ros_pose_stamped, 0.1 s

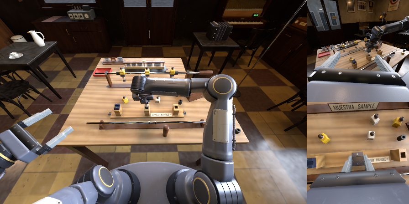R 507 50 147, 41 -5 -91, 1 -100 7, 33. L 248 339 332, 85 -52 -12, -53 -84 -14, 110. Base. Head 0 50. Camera 48 1 675, 64 0 -77, 0 -100 0
right_pose: {position: {x: 0.5066, y: 0.0501, z: 0.1465}, orientation: {x: 0.977, y: 0.014, z: 0.209, w: 0.031}}
right_gripper: {position: 0.0334}
left_pose: {position: {x: 0.2476, y: 0.3391, z: 0.3320}, orientation: {x: 0.706, y: -0.251, z: 0.649, w: 0.134}}
left_gripper: {position: 0.1100}
base: {forward: 0.0000, left: 0.0000, turn_left: 0.000}
head: {pan: -0.002, tilt: 0.872}

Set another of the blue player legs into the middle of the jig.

right_pose: {position: {x: 0.5030, y: 0.0460, z: 0.1397}, orientation: {x: 0.973, y: 0.009, z: 0.229, w: 0.011}}
right_gripper: {position: 0.0234}
left_pose: {position: {x: 0.2478, y: 0.3390, z: 0.3319}, orientation: {x: 0.705, y: -0.252, z: 0.649, w: 0.134}}
base: {forward: 0.0001, left: -0.0001, turn_left: 0.000}
